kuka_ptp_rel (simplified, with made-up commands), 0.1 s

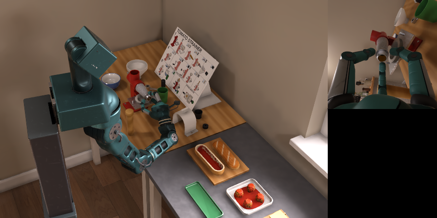R joints -37 21 60 139 -68 74, 381 479 1030, -18 98 1, -22 -3 -97, 40, tips 0 -28 152, 25 15 153, -24 14 152. Torso joints 704. Base. Camera -74 -1141 2335, 24 74 -63, 95 -31 0

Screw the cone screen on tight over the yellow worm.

PTP_REL {A1 0.83, A2 2.48, A3 -3.80, A4 -3.76, A5 -7.24, A6 -8.27}
GRIP(40.0)
